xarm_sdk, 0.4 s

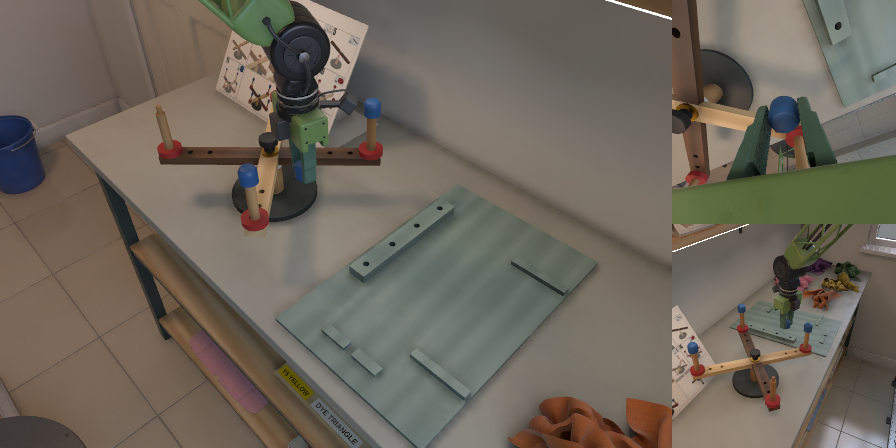R 824 -81 173, 1 0 -100, 4 -100 0, 31. Base. Camera 562 -791 773, 30 66 -69, 90 -43 -2
arm.set_servo_cartesian([823.9, -80.7, 173.0, 179.8, -0.4, 2.4])
arm.set_gripper_position(255)
base.move(0.0, 0.0, 0.0)

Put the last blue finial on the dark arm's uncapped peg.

arm.set_servo_cartesian([772.0, -0.1, 201.4, 180.0, -0.2, 2.4])
arm.set_gripper_position(207)
base.move(0.0, 0.1, 0.0)
